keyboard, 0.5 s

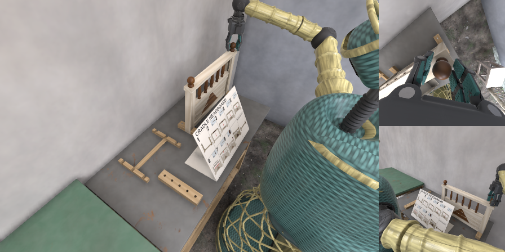R 269 560 1164, 0 100 0, 100 0 9, 48. Base. Camera 919, 1 74 68, 100 -2 0

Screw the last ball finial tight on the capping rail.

> q30 x48
